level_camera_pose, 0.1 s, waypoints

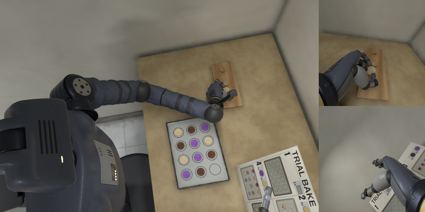R 244 721 6, 62 -17 76, 76 -11 -64, 96, tips 15 -12 123, 21 106 124, 4 106 125, -13 107 122, -28 104 102. L 177 1042 497, 61 72 32, 46 0 -89, 14, tips 17 -25 107, 17 -65 108, 7 -43 69, -10 -40 62, -22 -39 56. Camera 1091, -11 92 38, 99 12 0
R561680252562483576576489436096t500500500i500500500m500500500r500500500l500500500 L544760374561572532546500411014t500500500i500500500m500500500r500500500l500500500

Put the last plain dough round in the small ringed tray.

R561680251 L541761358569569520525503403013t500499499i500502499r500500501
